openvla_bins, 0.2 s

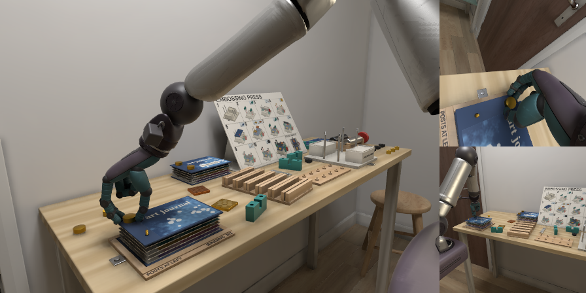R -173 132 536, 4 98 21, -100 3 5, 24, tips 16 28 123, 23 68 125, 6 66 124, -10 41 65, -21 39 59. Base. Camera 298, -3 -98 -21

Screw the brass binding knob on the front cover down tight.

128 128 129 126 62 113 81 127 120 130 129 131 129 128 132 129 128 128 129 128 128 129 128 128 128
